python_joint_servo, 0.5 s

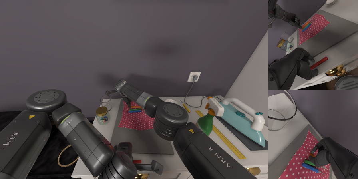R joints 94 -18 -86 27 56 -79 40, 647 60 251, -16 -27 -95, 98 2 -17, 1, tips 16 35 124, 16 58 125, 6 45 66, -10 42 59, -21 41 53. L joints 102 17 -106 141 56 -100 130, 311 41 228, -3 0 -100, -100 -9 4, 15, tips 15 -26 124, 15 -68 126, 6 -44 74, -10 -41 66, -22 -39 59. Torso joints 224. Base. Camera 141 5 706, 85 4 -52, 4 -100 0
right.servo_j([1.636, -0.308, -1.500, 0.476, 0.980, -1.384, 0.702])
right.gripper.move(0.001)
right.move_thumb(0.016, 0.035, 0.124)
right.move_index(0.016, 0.058, 0.125)
right.move_middle(0.006, 0.045, 0.066)
right.move_ring(-0.010, 0.042, 0.059)
right.move_little(-0.021, 0.041, 0.053)
left.servo_j([1.774, 0.299, -1.843, 2.459, 0.970, -1.744, 2.268])
left.gripper.move(0.015)
left.move_thumb(0.015, -0.026, 0.124)
left.move_index(0.015, -0.068, 0.126)
left.move_middle(0.006, -0.044, 0.074)
left.move_ring(-0.010, -0.041, 0.066)
left.move_little(-0.022, -0.039, 0.059)
torso.move(0.224)
base.move(0.000, 0.000, 0.000)

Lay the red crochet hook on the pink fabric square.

right.servo_j([1.636, -0.307, -1.500, 0.479, 0.980, -1.385, 0.703])
right.gripper.move(0.005)
right.move_thumb(0.016, 0.032, 0.124)
right.move_index(0.016, 0.060, 0.125)
left.servo_j([1.773, 0.299, -1.845, 2.458, 0.970, -1.743, 2.268])
left.gripper.move(0.003)
left.move_thumb(0.015, -0.032, 0.124)
left.move_index(0.016, -0.056, 0.125)
left.move_little(-0.021, -0.039, 0.059)
